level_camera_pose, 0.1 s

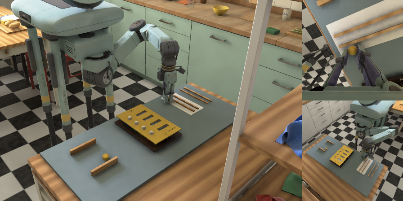R 86 734 1223, 0 100 0, 39 0 -92, 24. Base. Camera 770, 1 53 85, 100 -1 0
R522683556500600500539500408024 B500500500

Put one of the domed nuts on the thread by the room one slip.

R521677555500600500539500408014
